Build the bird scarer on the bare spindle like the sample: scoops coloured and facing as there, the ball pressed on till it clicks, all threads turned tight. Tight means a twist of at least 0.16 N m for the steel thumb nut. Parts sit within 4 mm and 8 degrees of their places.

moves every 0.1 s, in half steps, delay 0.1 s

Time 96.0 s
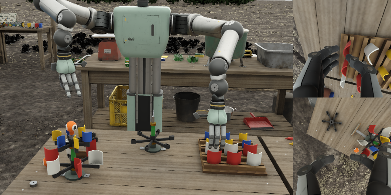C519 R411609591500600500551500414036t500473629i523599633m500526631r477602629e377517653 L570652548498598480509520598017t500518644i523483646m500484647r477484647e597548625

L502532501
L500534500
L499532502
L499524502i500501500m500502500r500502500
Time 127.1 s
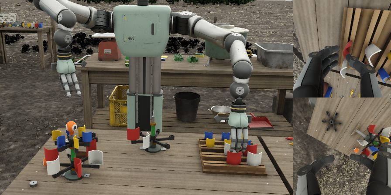C519 R411609591500600500551500414036t500473629i523599633m500526631r477602629e377516653 L591654546499598480505520598017t500518645i523484647m500483647r477484646e603563631

hold
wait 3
L499512502
L496528501500502500500
L497534503
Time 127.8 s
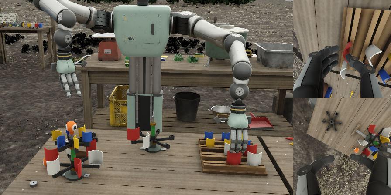C519 R411609591500600500551500414036t500473629i523599633m500526631r477602629e377516653 L591656546499598480506520598017t500518645i523484647m500483647r477484646e602563631

L499532502t500497500i500502500m500502500r500501500
L501520504t500494500i500505500m500505500r500504500
L499508504m500505500
Lt500494500i500505500m500505500r500505500
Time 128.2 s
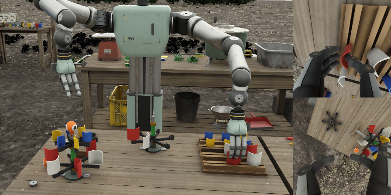C519 R411609591500600500551500414036t500473629i523599633m500526631r477602629e377516653 L590662546498598480506520598011t500515645i523487647m500486647r477485646e600567630

Lt500494500i500505500m500505500r500505500
Lt500494500i500505500m500505500r500505500
Lt500495500i500506500m500505500r500505500
Lt500499500m500501500r500505500
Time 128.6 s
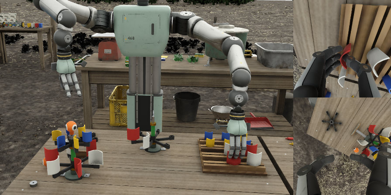C519 R411609591500600500551500414036t500473629i523599633m500526631r477602629e377516653 L590662546498598480506520598002t500509646i523492647m500490647r477491647e600567630

L499496502t500498499i500501500m500502499r500500499
L499484502t500492496i500502498m500505497r500502498
L497470503499504498500t500486493i500505497m500509496r500504498
L488460508501518496500t500483491i500507496m500511495r500506497
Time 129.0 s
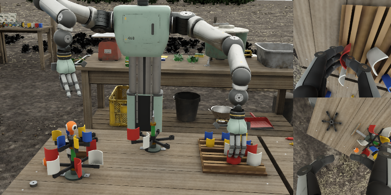C519 R411609591500600500551500414036t500473629i523599633m500526631r477602629e377516653 L590660546499598480507520598000t500508645i523496646m500490647r477494645e600566630

L475458514501538491500t500485492r500505498
L461466522504560486500t500487493m500513495
L450478528507578481500i500503499
L442482528509584481500
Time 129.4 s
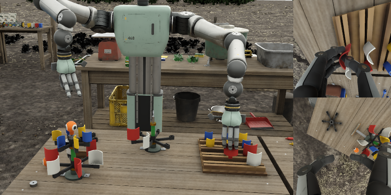C519 R411609591500600500551500414036t500473629i523599633m500526631r477602629e377516653 L584653549500598482541516590000t500505644i523499644m500490647r477496644e603562631

L442484528509584483500
L442486530512586484500
L447486531512584486500
L444486530511586488500e470476478
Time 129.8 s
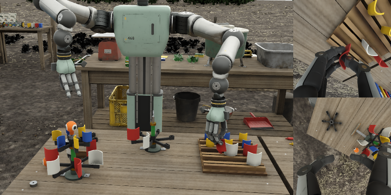C519 R411609591500600500551500414036t500473629i523599633m500526631r477602629e377516653 L572651555503599489588503548000t500505644i523499645m500490647r477497644e599558628

L444486530511588488500
L444484530512586490500
L444486530514586491500
L442486530514588491500e452466473
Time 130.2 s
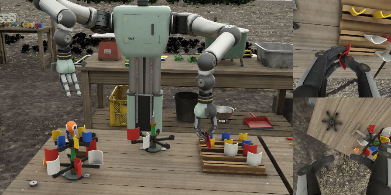C519 R411609591500600500551500414036t500473629i523599633m500526631r477602629e377516653 L560648561506600494599494484000t500505644i523499645m500490647r477497644e594553624

L442488530515588493500e446450473
L444486530515588495500e449456476
L447486531515586495500e448472480
L445486532516586497500e450476482
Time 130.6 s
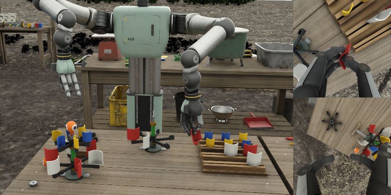C519 R411609591500600500551500414036t500473629i523599633m500526631r477602629e377517653 L548645567509600501568495427000t500505644i523499645m500490647r477497644e585544619

L444488530516586499500
L446488529517586501500t500488494i500504498m500514494
L446488529518584503500
L445488532518586503500
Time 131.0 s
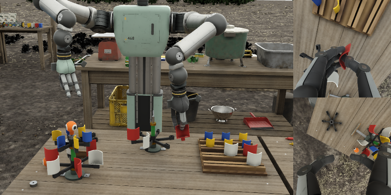C519 R411609591500600500551500414036t500473629i523599633m500526631r477602629e377516653 L536643573511599507510506401000t500505644i523499644m500490647r477497644e575539616

L447490531518586505500
L448494529519584507500
L450502528517578507500e438490494
L463514522514558504500e448502495
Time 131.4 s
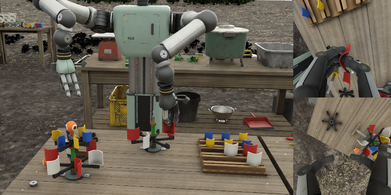C519 R411609591500600500551500414036t500473629i523599633m500526631r477602629e377516653 L523642580514598513445519419000t500505644i523499644m500490647r477497644e561535614

L477520515509540503500e467518495
L492520507503518503500
L499518504501506502500
L503510503
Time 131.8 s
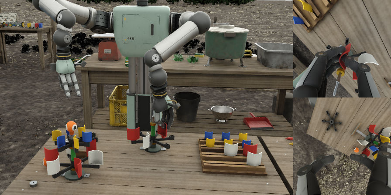C519 R411609591500600500551500414036t500473629i523599633m500526631r477602629e377517653 L520646581515598515430521431000t500505644i523499644m500490647r477497644e557538613

L503506503
hold
L502502501
hold
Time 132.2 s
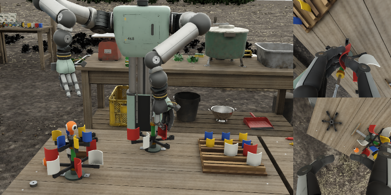C519 R411609591500600500551500414036t500473629i523599633m500526631r477602629e377516653 L520647581515598515430521431000t500505644i523499644m500490647r477497644e557539613

hold
L501498504
Lt500489495r500504498
hold
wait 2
